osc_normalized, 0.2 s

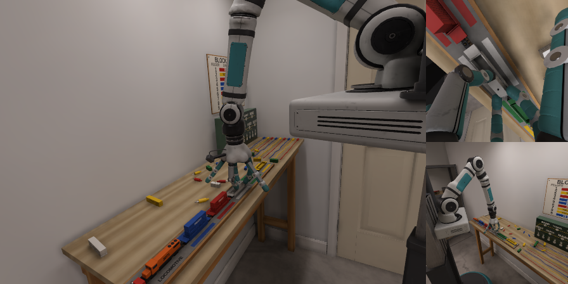R 420 135 38, 1 -6 -100, 39 -92 6, 32, tips 0 -24 146, 109 -36 133, 14 19 146, -15 20 147, -109 -35 133. Base. Camera -109 619 370, 78 -57 -24, -60 -79 -9

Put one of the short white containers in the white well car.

[0.000, -0.002, -0.015, 0.000, 0.000, 0.000, 0.62, 0.000, 0.000, 0.000, 0.000, 0.000, 0.000, 0.006, 0.002, 0.003, 0.000, 0.000, 0.000, 0.000, 0.000, 0.000, 0.000, 0.000, 0.000]
